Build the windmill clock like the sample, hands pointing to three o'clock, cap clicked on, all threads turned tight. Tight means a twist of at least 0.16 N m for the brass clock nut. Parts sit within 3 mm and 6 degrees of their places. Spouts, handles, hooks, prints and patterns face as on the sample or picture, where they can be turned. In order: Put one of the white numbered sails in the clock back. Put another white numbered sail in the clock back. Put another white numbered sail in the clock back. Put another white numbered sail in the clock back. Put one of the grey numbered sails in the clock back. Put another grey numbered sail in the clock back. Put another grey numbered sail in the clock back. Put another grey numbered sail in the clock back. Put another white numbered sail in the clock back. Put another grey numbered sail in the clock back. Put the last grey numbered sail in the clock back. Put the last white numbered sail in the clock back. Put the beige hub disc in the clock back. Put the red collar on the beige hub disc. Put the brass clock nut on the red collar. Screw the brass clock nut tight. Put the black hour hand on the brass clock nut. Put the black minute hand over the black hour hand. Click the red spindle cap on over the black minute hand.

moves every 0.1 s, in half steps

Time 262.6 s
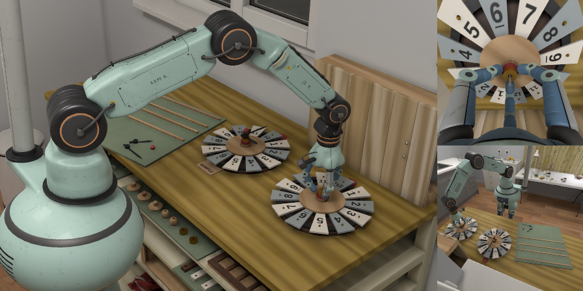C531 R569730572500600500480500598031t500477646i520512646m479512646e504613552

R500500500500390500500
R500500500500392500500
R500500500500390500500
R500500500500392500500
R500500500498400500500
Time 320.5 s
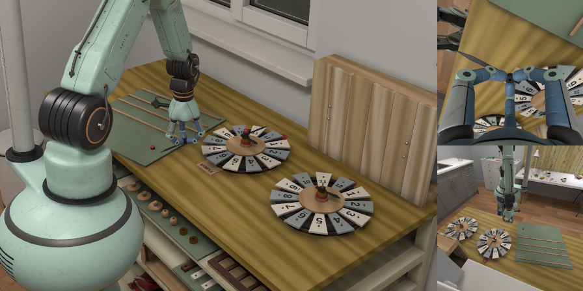C531 R476722622499600500580501560012t500486632i512507632m488507632e455585584

R592494452500582498500
R592494450498584498500
R594496450498584498500
R594496450500584498500
R594496452500584498500
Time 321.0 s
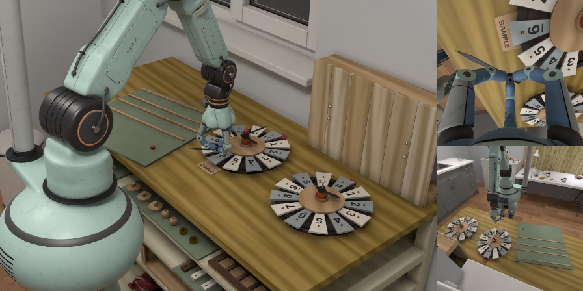C531 R501721609500600500599500484012t500486632i512507632m488507632e468585575

R594494452500584500500
R592494452498584500500
R590494450498584498500
R592496450500584498500
R592496452500582498500
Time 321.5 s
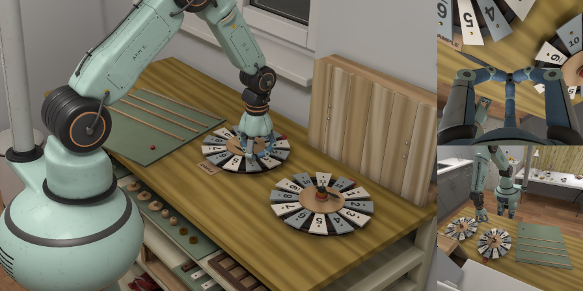C531 R526720595499600500557501418012t500486632i512507632m488507632e480588566

R594496452498584500500
R592496450500584500500
R592494450500584498500
R592494452498584498500
R592496452498584498500
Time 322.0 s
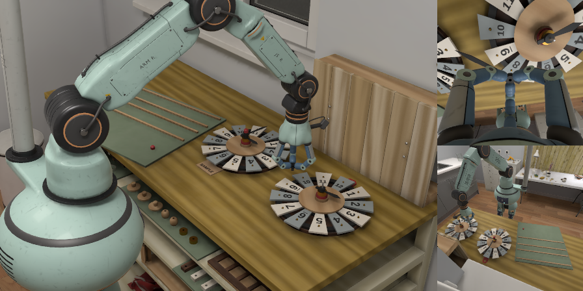C531 R552718581499600500481500402012t500486632i512507632m488507632e492596557

R592500452500582498500
R588504453500580498500
R567514465500562498500
R537524481500534498500
R514522493500514500500
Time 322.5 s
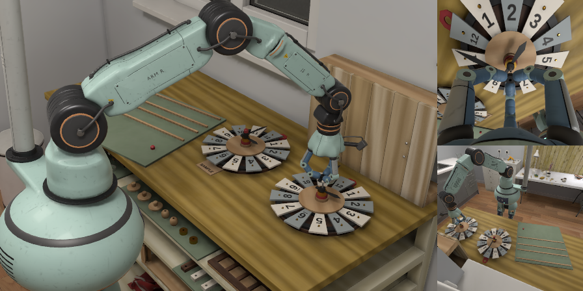C531 R569722572500600500433500425012t500486632i512506632m488507632e501607551

R504510498500504500500
hold
hold
R500504500500498498500
R500510500500498496500
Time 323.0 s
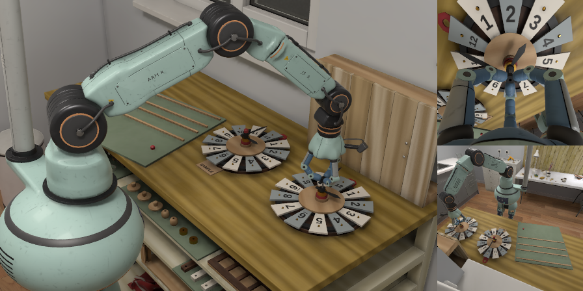C531 R569723572500600500433500426012t500486632i512507632m488507632e502608551

R500510500
R500510500
R500510500
R500510500
R500508500i495498497
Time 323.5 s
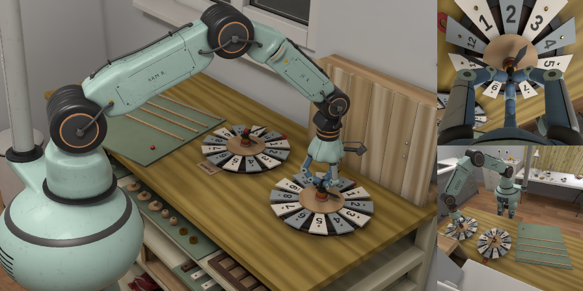C531 R569725572501600500433501425011t500487631i512506632m488507632e503609552

R500508500
R500508500
hold
hold
R500506500504500498500t500505498i490495494m510494494
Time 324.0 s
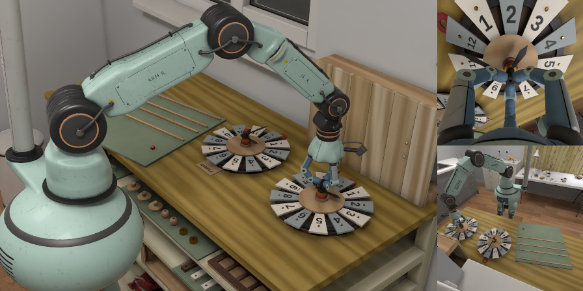C531 R569725572502600501433502425012t500487631i512507632m488507632e503610552

R500504498506500496500t500510494i485491488m515491488
R500504498508500494500t500512492i481489484m519489484
R500504500508500492500
R500506500
R500510500502500498500
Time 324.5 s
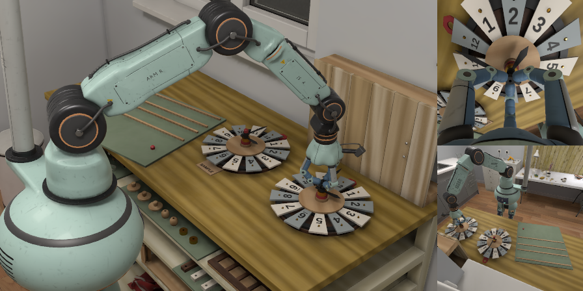C531 R569726572507600506434509426011t500487631i512507632m488507632e502607550

R500514500
R500516500
R500516500
R498516500t500511494m518491487
R498516500
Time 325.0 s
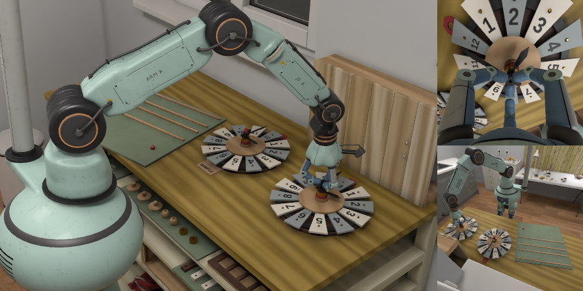C531 R569726572508599507434510426010t500487630i511507631m489506630e502607550

hold
hold
R498518500
R498522500
R498524500
R498526500
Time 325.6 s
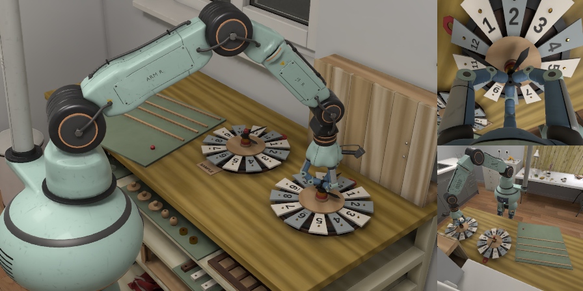C531 R569727572508599507434510426009t500487629i511506630m489506630e502607550

Rt500512494i482490487
hold
hold
R498516498t500506498i490495495m510495495
R498510498t500499500i499500500m501499500
R500504498498498502500t500498500i501501500m499501500
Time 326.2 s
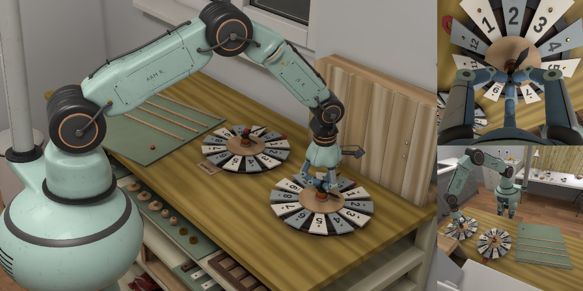C531 R569727572507600507434510426011t500486629i512506631m488506630e502607550

R500498500496500504500
R500494502494500506500
R502490502492500508500
R502492500494500506500i499499499
R500496500496500504500t500502500
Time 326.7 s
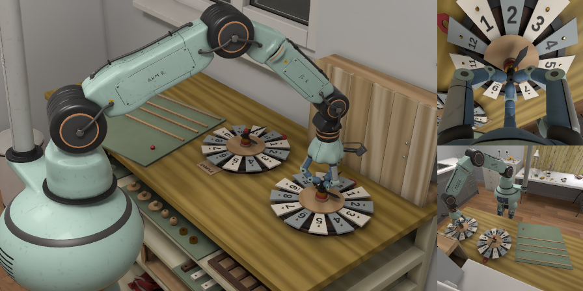C531 R569725572502600502433503426014t500485629i513507631m487507630e502609551

Rm501499499
Rt500501500
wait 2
R498502498t500502503i498500502m498502502
hold
R498504498t500497503i502502502
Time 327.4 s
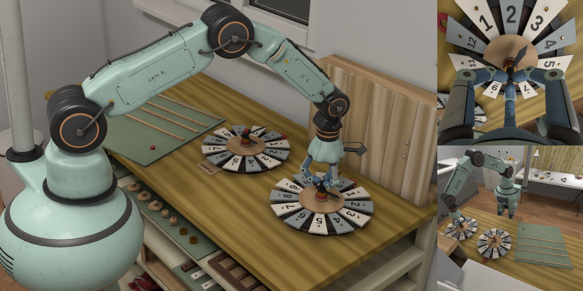C531 R569725572502600501433502425012t500487631i512507632m486508631e502609552

Rt500500499i497499498m503498499
Rm504498498
R500504498502500498500t500503499i496498498m505497498
R498504498506500496500
R498506498508500494500m503499499
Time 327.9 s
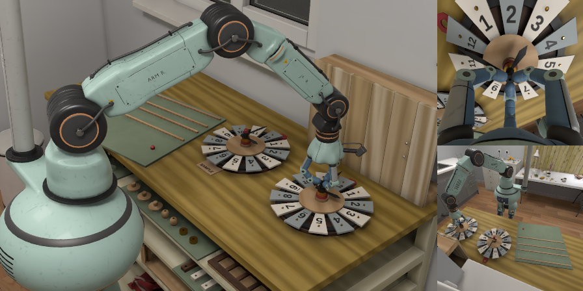C531 R569726572503600503434504425012t500486631i511507631m488507631e502608551

R498510498508500492500
R498514498506500494500
R500516500504500496500
R500516500502500498500t500503499i497498499m504498498
R498516500t500504498i496497498m505497497
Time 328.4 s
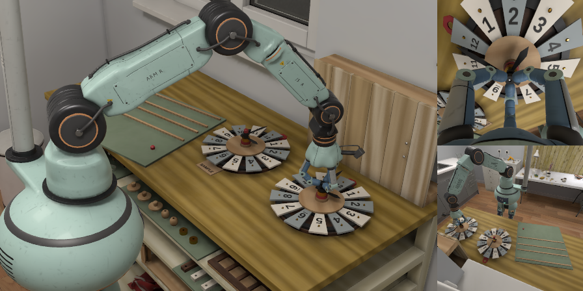C531 R569727572508599508434511426012t500486631i511507631m487507631e502607550

R498516498
Rt500505498i495497497m507496496
hold
Rt500506498i493496497m508496496
hold
Rt500507498m509495495
R500514500t500508497i492495496m510494494
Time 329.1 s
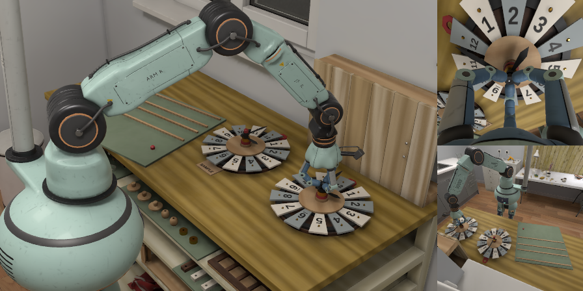C531 R569727572508599508434512426012t500486630i511506630m487507631e502607550

R500518500i491495495m511494493
R498522498
R498524498t500509496i489494493m512494493
R498526498i488493492m513493492
R498528498
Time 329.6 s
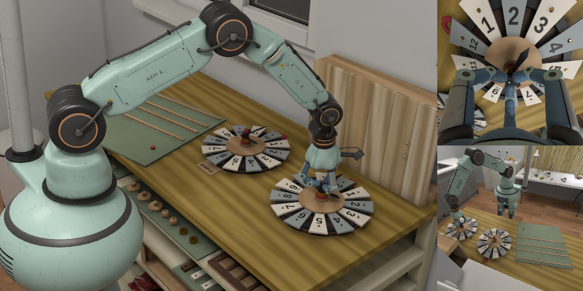C531 R569728572509599508434512426011t500486629i511507630m488506629e502608550

Rt500510496i487492491m513493492
R498526498
Rt500511496i486492490m514493491
hold
Rt500511496i485491490m515493491
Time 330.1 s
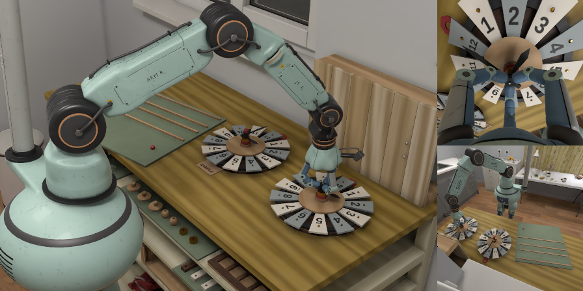C531 R569729572509599508434512426010t500487628i510506629m488506629e502608550

Rt500512495i485491489m516492490
R498520498t500509497i488493492m512494493
R498514498t500503499i495497498m505498498
R496508498t500499500i500500501m500500501
R498502498i500501500m501500500
R498496498i500500499m501500500
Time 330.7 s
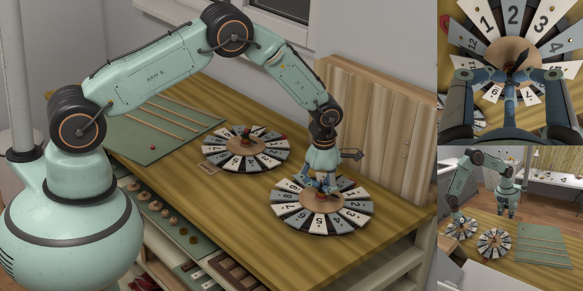C531 R569729572508599508434511426013t500485629i512507631m487506630e502608550

R500490500498500502500i499500499m501500499
R500486500496500504500
R500488500t500502499
R500490500t500502500
Rt500501500i501500500
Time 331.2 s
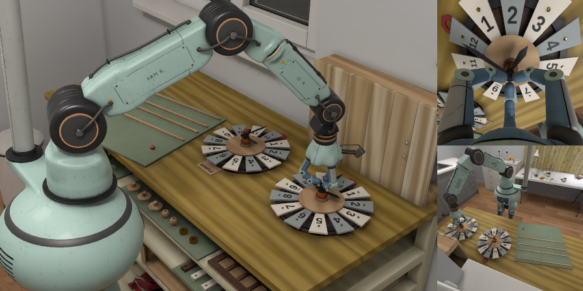C531 R569726572506600506434509426011t500486628i511507630m487506629e502607550

Rt500498502i503501501m499501502
Rt500497503i504502502m498502503
Rt500496503m498503503
R500502500498500502500t500503502i498499502m502500502
Rm503499501
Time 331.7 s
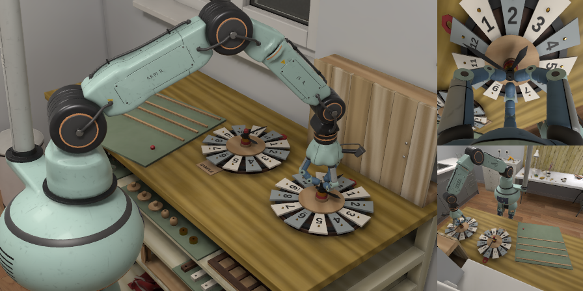C531 R569726572506600506434508426017t500483631i514508631m486508632e502607550

R500502502m504498501
R500502500t500501500i499499499m502499499
R500504500t500504497i493496495m507496494
Rt500509494i487493490m513492489
Rt500511493i484491487m517491486
